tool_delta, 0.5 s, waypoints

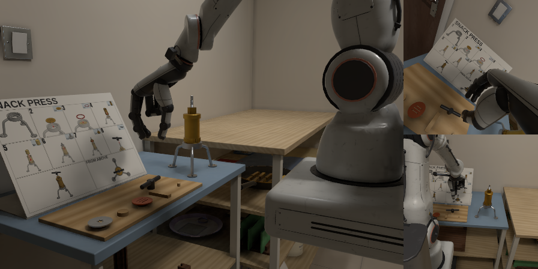R -134 154 947, 1 100 1, -90 0 44, 33, tips 21 40 177, 34 93 178, 9 93 178, -14 57 94, -30 56 84. Base. Camera 324, 0 17 99, 100 0 0

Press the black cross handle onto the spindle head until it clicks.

R510499597500501489501t500500500i500500500m500501500r500501500l501500499 B500500500
